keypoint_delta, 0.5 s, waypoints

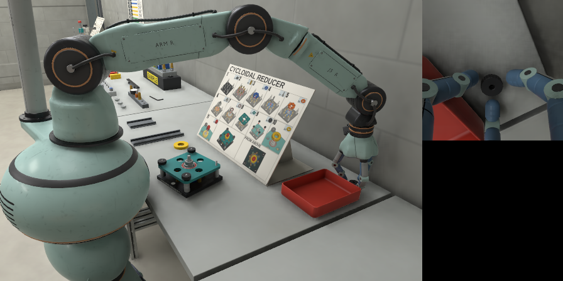R 408 485 778, 9 99 4, 86 -6 -51, 36, tips 0 -26 147, 23 13 147, -22 13 146. Base. Camera 1305, 0 42 91, 100 0 0

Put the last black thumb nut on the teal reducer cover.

R499505500510499495493500505t500505500i495497500m504498500
